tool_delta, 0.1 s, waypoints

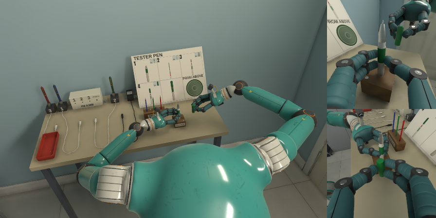R 118 750 945, -87 48 5, 5 -1 100, 9, tips 0 -15 145, 12 13 146, -12 11 146. L 26 791 946, 87 5 50, 50 0 -87, 7, tips 0 12 145, 12 -12 146, -12 -12 146. Base. Camera 863, -4 62 78, 100 6 0

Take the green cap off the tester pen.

R461499508500501500491t500503499i500497499m500500499 L500500500500499499493t500466477i500529484m500530483 B500501500
